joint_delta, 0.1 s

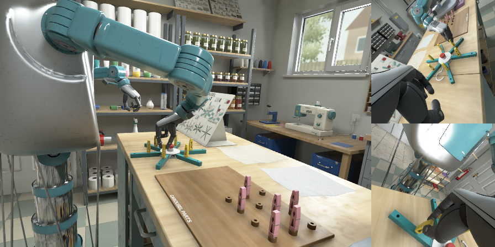R joints 71 46 -92 93 116 -70 -92, 356 -169 70, -4 4 -100, -62 78 6, 3, tips 15 33 124, 16 57 126, 6 45 63. L joints 52 60 -61 126 70 -58 0, 377 164 153, 0 0 -100, -50 87 0, 6, tips 17 -31 107, 18 -62 108, 6 -44 74. Torso joints 434. Base. Camera -95 -855 316, 62 76 -19, 78 -62 5

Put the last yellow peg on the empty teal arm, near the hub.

R499500499500499501500502t500498500i500502500m500500500 L500500500500500500500501t500500500i500500500m500500500 B500500500
